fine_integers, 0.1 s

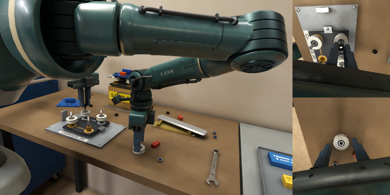R 276 -258 31, 0 0 -100, 97 26 0, 51. L 345 22 88, 0 0 -100, 97 -26 0, 15. Base. Camera -208 -482 365, 87 38 -32, 41 -91 6
27630,-25755,3074,19165,24879,1,5055,34466,2210,8810,-24924,-19068,4,1451,0,0,0

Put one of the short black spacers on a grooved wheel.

27634,-25757,3073,19165,24878,2,5055,34465,2210,8210,-24925,-19075,-4,0,1,-1,0
